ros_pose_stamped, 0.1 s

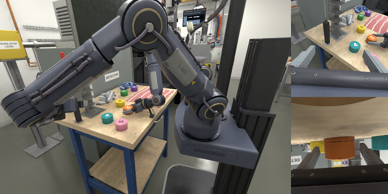R 489 -30 848, 92 -3 -39, 4 100 0, 92. L 558 331 1033, 43 -81 -39, -88 -47 0, 110. Base. Camera 121 686 1247, 30 -88 -37, -95 -31 -3
right_pose: {position: {x: 0.4888, y: -0.0300, z: 0.8482}, orientation: {x: 0.014, y: 0.834, z: -0.011, w: 0.552}}
right_gripper: {position: 0.0915}
left_pose: {position: {x: 0.5578, y: 0.3312, z: 1.0327}, orientation: {x: 0.714, y: -0.432, z: 0.473, w: 0.283}}
left_gripper: {position: 0.1100}
base: {forward: 0.0000, left: 0.0000, turn_left: 0.000}

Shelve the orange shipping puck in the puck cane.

right_pose: {position: {x: 0.4893, y: -0.0309, z: 0.8412}, orientation: {x: 0.014, y: 0.833, z: -0.011, w: 0.552}}
left_pose: {position: {x: 0.5576, y: 0.3313, z: 1.0328}, orientation: {x: 0.714, y: -0.432, z: 0.473, w: 0.283}}
